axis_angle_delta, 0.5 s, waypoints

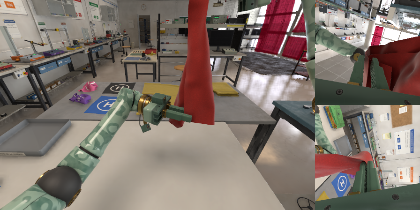R 561 -112 615, 7 96 -26, 1 25 97, 2. L 505 -91 324, -41 -91 -3, 91 -41 0, 14. Base. Head 0 30. Camera 176 0 551, 87 0 -50, 0 -100 0

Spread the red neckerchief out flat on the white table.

right position: 0.0 0.0 0.0; gripper: 0.1
left position: -0.1 -0.1 0.0; rotation: -0.83 -0.56 -0.04 0.1; gripper: 0.7
base: 0.0 0.0 0.0
